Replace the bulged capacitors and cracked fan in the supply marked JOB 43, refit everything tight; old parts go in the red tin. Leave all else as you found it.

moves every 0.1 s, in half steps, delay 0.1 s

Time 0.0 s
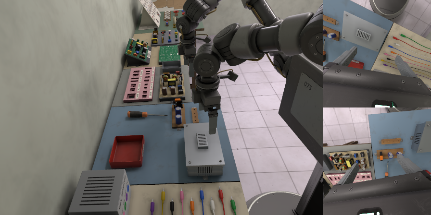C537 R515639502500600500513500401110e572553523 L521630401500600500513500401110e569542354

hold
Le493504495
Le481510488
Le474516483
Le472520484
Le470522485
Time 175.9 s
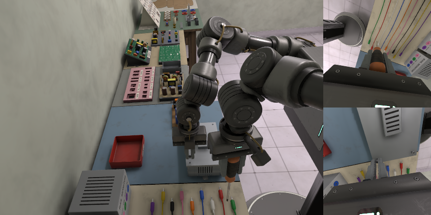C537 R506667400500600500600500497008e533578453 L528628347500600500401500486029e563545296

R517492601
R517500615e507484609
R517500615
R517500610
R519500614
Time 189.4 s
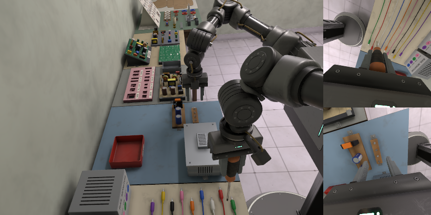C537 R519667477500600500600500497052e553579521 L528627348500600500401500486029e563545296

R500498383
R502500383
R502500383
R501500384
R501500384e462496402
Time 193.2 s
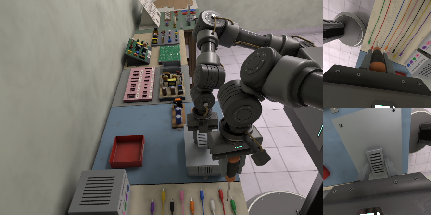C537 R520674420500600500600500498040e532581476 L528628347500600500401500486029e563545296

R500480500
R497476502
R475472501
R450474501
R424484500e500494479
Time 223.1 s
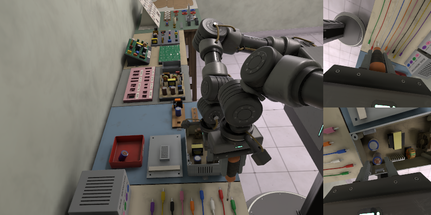C537 R525678404499600500502500600042e530585460 L528627348500600500401500486029e563545296

R502548499
R500532500
R500514500
hold
R500500500
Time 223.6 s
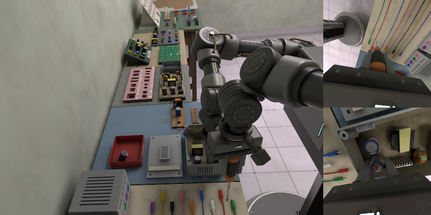C537 R525686403500600500502500600042e528591459 L528628347500600500401500486029e563545296

hold
R501500502500502500460
R501500502500502500460
R500500500500500500460
R500500500500498500465
hold
R500500500500500500500
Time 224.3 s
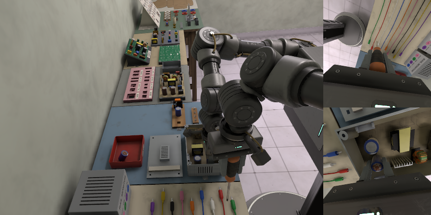C537 R525686403500600500502500600029e528591459 L528628347500600500401500486029e563545296

hold
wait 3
R500492500
R500482500
R500470500
R500454500
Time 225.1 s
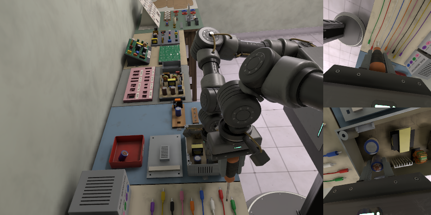C537 R525685403501600500502500600029e529590459 L527628347501600500401501486029e563545296

R500428500
R498424504501500502500
R471432510501500509500
R439450521501500518500
R406472533501500530500
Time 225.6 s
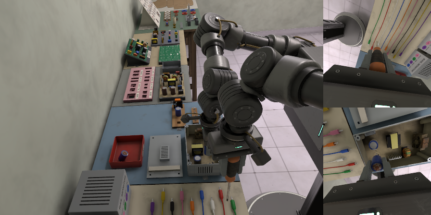C537 R519667406493600500502500600029e533578463 L528628347500600500401500486029e563545296

R383488542501500538500
R372494546502500543500e503494521
R369494545501500546500e501498522
R369494545501500546500
R370496547502500543500
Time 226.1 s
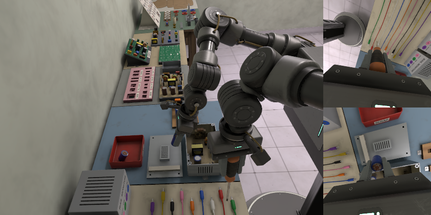C537 R487665416458591501502500600029e533577469 L528628347500600500401500486029e563545296

R376504546502500536500
R388512541500500528500
R399522537500500516500
R415526533e489534502
R440522523
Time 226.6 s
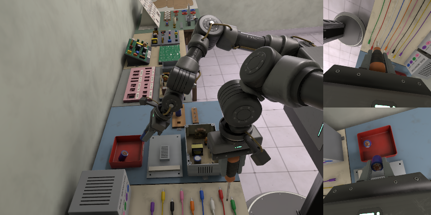C537 R459668427442581502502500600029e530586472 L528628348500600500401500486029e563545296

R462514515
R482506505
hold
R502502499
hold
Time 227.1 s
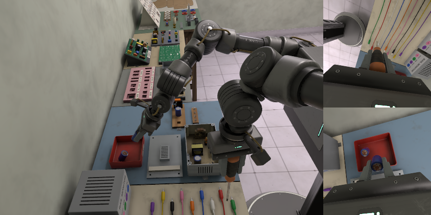C537 R454670428441581501502500600029e529589472 L528628347500600500401500486029e563545296

hold
hold
R491502501
R480508502
R464516502
R454524501
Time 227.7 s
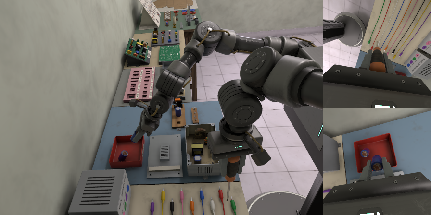C537 R451672429442581501502500600029e528592470 L528628347500600500401500486029e563545296

R454534501
R462542501499500503500
R469544502e490556487
R476542502
R487534501
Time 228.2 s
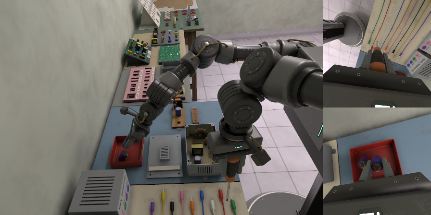C537 R441682429441581501502500600029e526604464 L528628347500600500401500486029e563545296

R496522500
R500510500
hold
hold
hold
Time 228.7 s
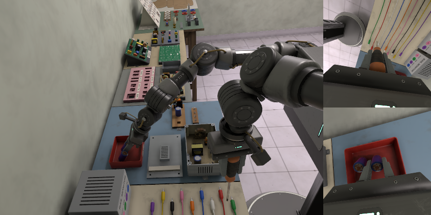C537 R439686429441581501502500600029e525607463 L528628348500600500401500486029e563545296

R500500500500500500510
R500498500500500500508
hold
hold
hold
hold
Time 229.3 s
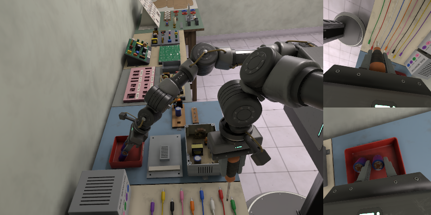C537 R439686429441581501502500600037e525607463 L528628347500600500401500486029e563545296

hold
hold
R504488500
R510474501
R516454500
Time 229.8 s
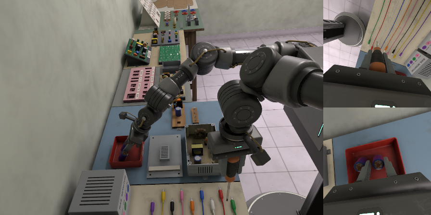C537 R440684429441581501502500600037e526605465 L528628347500600500401500486029e563545296

R523442503501500497500
R538448518500500488500
R555464540499500478500
R573480562498500464500
R583490577498500457500
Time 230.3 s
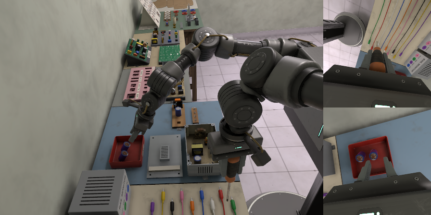C537 R452673436453588501502500600037e528593475 L528628347500600500401500486029e563545296

R589494583498500453500
R592494583498500453500
R591494582498500453500
R589496578498500457500
R582500575500500468500e520484551
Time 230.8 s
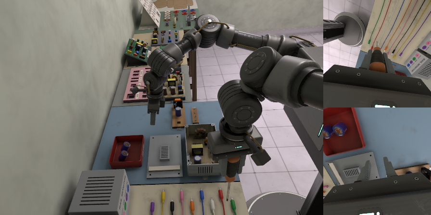C537 R474671457490600500502501600037e532588489 L528628347500600500401500486029e563545296

R577504574500500479500
R571506572500500488500
R567508568
R562508564
R556508558
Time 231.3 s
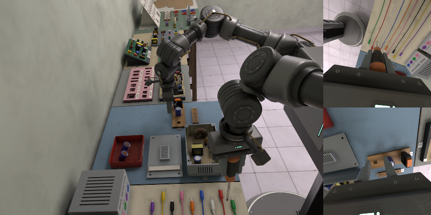C537 R492672475500600500502500600037e541586509 L528628348500600500401500486029e563545296

R544506544
R529504530
R512502514
hold
hold
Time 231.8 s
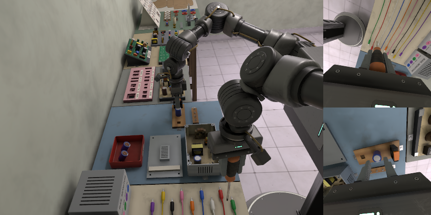C537 R499674482500600500502500600037e546586517 L528628348500600500401500486029e563545296

hold
hold
R500508500500500500505
R500518500
R502530499
R502538499
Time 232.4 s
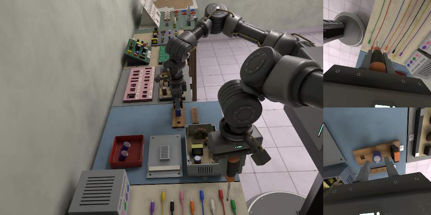C537 R499676482500600500502500600042e545589517 L528628347500600500401500486029e563545296

R500540500
R500536500
R500528500e494512497
R500518500e496506498
R500510500e500500500
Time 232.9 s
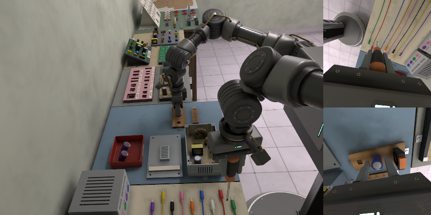C537 R498685482500600500502500600042e544593517 L528627348500600500401500486029e563545296

Re500502500
hold
hold
R502500499500502500460
R502500499500502500460
R500500500500500500460
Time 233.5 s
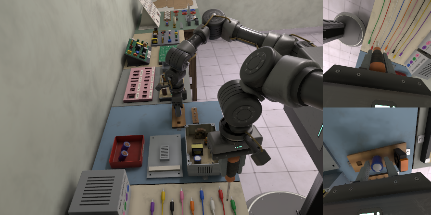C537 R499686482500600500502500600042e544593517 L528628347500600500401500486029e563545296

hold
R500500500500500500471
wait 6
R500494500
R500488500
R500480500
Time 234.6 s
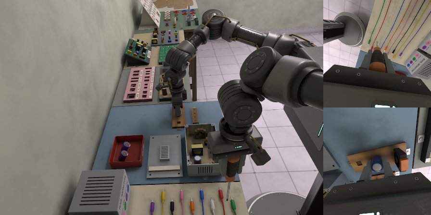C537 R498685482500600500503500600029e544593517 L528628348500600500401500486029e563545296

R502476499
R502468496
R504462491
R507446480
R511434466
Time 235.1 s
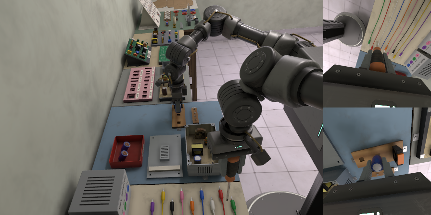C537 R499678481500600500503500600029e545587516 L528628348500600500401500486029e563545296

R518444443e500446468
R528466420e490454455
R533484400e482472448
R536496390e473488442
R537500387
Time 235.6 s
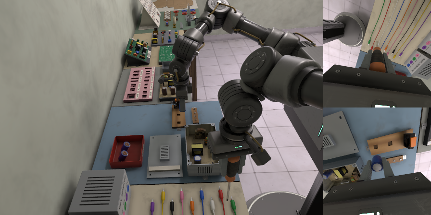C537 R504667465500600500503500600029e544579508 L528628347500600500401500486029e563545296

R538500389
R539500388
R538500389
R537500387
R537500387e481494407
